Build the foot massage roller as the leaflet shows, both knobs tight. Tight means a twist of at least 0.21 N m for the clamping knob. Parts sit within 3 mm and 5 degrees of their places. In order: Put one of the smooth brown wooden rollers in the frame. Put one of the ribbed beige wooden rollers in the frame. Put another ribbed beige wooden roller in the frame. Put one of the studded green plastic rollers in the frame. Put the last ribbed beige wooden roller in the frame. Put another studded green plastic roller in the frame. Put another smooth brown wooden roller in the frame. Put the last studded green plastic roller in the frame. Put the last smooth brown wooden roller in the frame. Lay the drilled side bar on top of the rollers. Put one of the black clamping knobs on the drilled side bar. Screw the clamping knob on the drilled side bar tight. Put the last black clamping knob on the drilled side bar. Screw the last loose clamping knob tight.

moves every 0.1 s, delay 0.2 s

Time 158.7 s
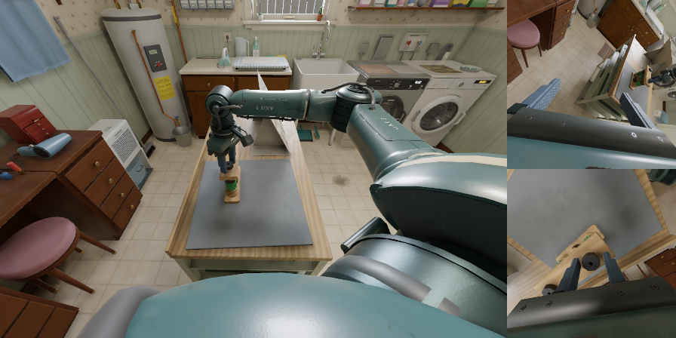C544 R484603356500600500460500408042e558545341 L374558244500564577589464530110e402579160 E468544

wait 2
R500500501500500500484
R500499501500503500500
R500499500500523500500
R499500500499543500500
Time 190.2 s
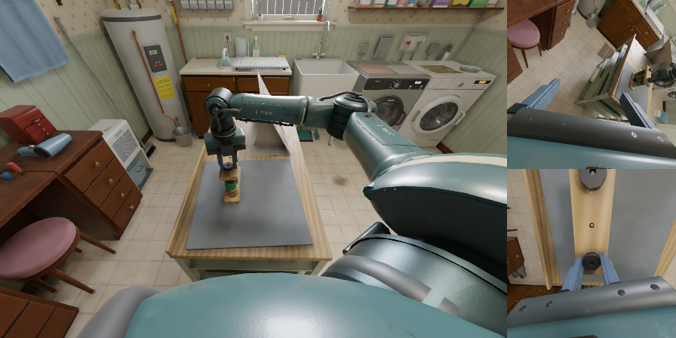C544 R483604356500600500597500523031e557550341 L374559244500564577589464530110e402579160 E468544

R500502501500512501500
R500502501500507500500
hold
hold
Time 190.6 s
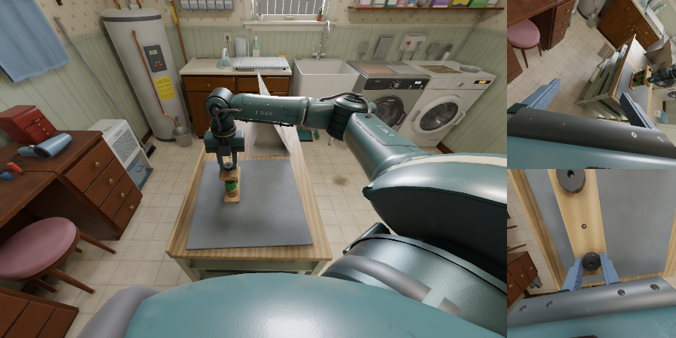C544 R483604356500600500600500505031e557550341 L374559244500564577589464530110e402579160 E468544

R500502500499506500500
R500502500499511500500
R500502500500511500500
R500502500500507500500
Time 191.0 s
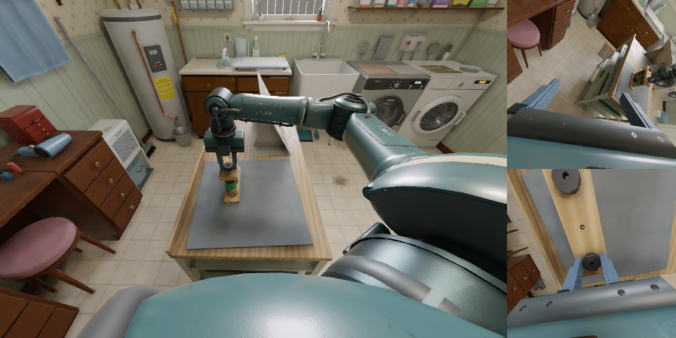C544 R483604356500600500600500499031e557550341 L374559244500564577589464530110e403579160 E468544

R500502500500504500500
hold
hold
R500502500500506500500
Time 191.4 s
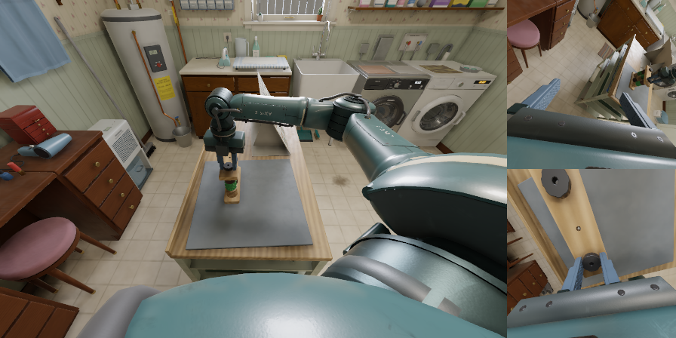C544 R483604356500600500600500490031e557550341 L374559244500564577589464530110e403579160 E468544

R500502500500511500500
R500502500500510500500
R500502500500507500500
hold
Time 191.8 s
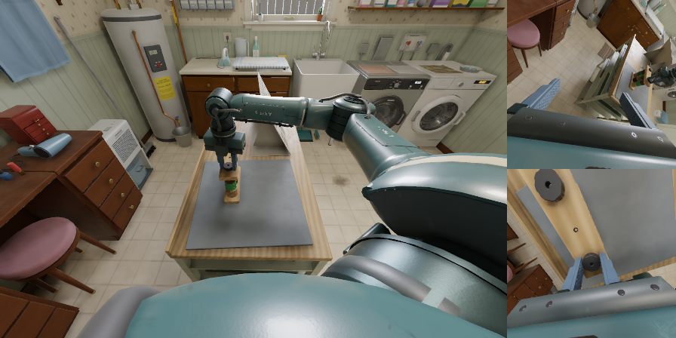C544 R483604356500600500598500479030e557551341 L374559244500564577589464530110e403579160 E468544

hold
R500501500
R500499500499501500514
hold
hold
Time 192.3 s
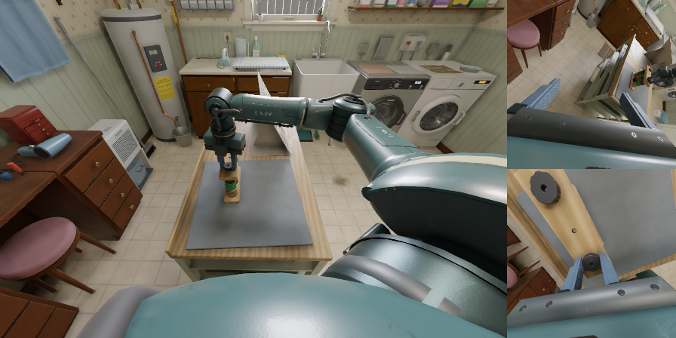C544 R483604356500600500597500477030e557551341 L374559244500564577589464530110e403579160 E468544

hold
hold
hold
R501490498
R503481496501499500500
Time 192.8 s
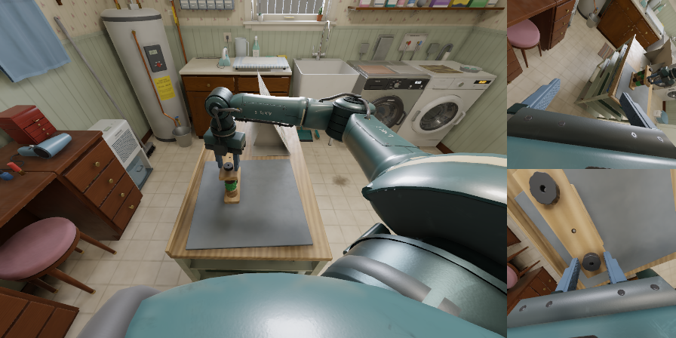C544 R483604356501600500597499476044e557550341 L374559244500564577589464530110e403579160 E468544

R504480495504495500500
R505484495508490499500
R506485495510487498500
R507485493510486498500
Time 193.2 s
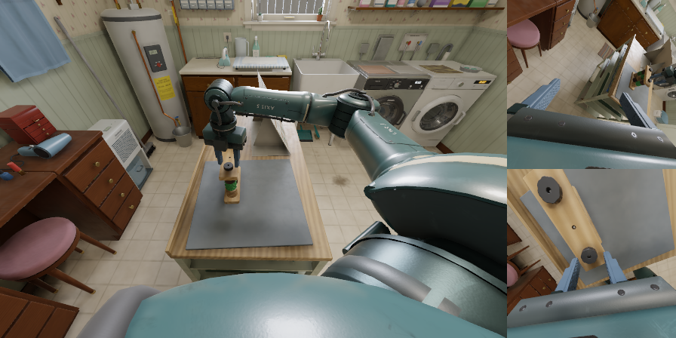C544 R485597354500600504598500481044e559547341 L374559244500564577589464530110e403579160 E468544

R508485492511486499500
R508485491511487500500e514490498
R507486490510486500500e513490498 Le500500500
R506488491510487501500
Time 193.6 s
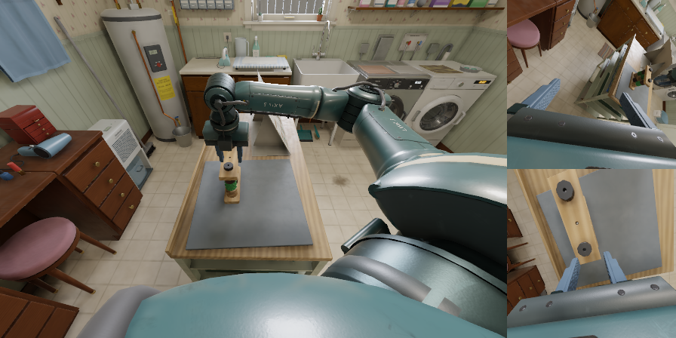C544 R487591352500598518600500499044e562545341 L374559244500564577589464530110e403579160 E468544

R505492493508490501500
R503492496505493501500
R502497498502496500500
hold
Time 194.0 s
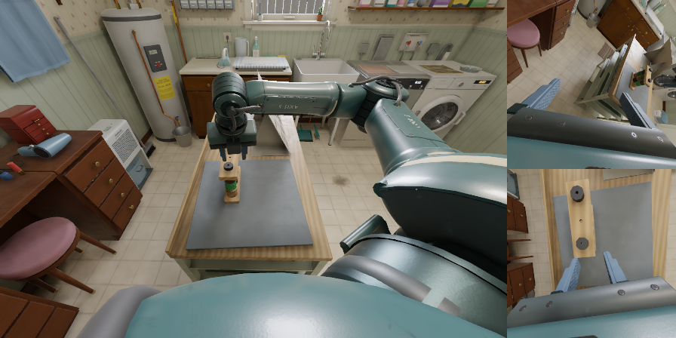C544 R490586348494595532598500518044e568541340 L374559244500564577589464530110e403579160 E468544

hold
hold
hold
hold
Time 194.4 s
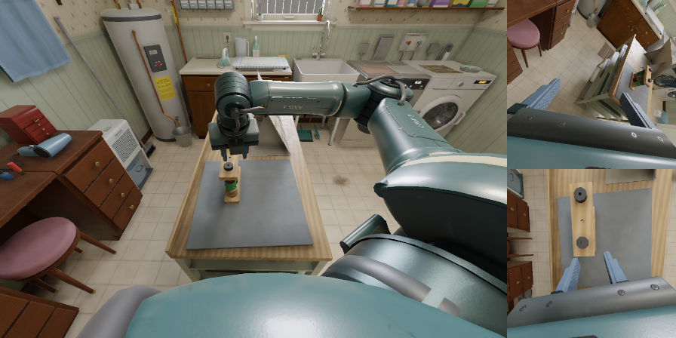C544 R491585348493594533598500521044e569541340 L374559244500564577589464530110e403579160 E468544

hold
hold
hold
hold
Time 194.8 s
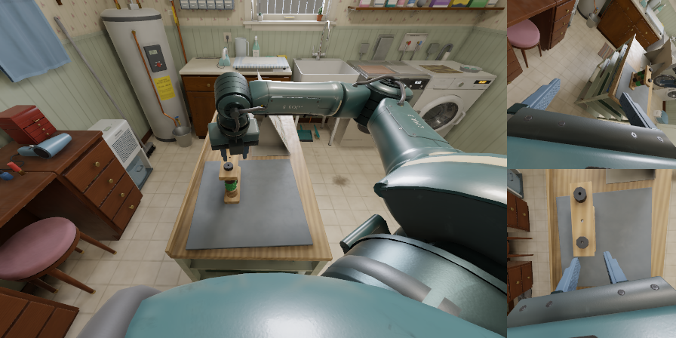C544 R491585348493594533598500521044e569541340 L374559244500564577589464530110e403579160 E468544

hold
hold
hold
hold
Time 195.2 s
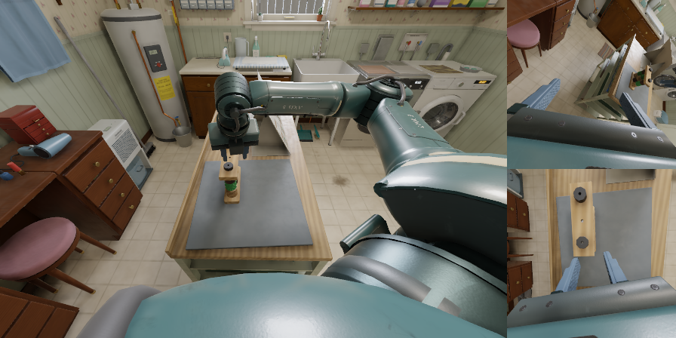C544 R491585348493594533598500521044e569541340 L374559244500564577589464530110e403579160 E468544

done
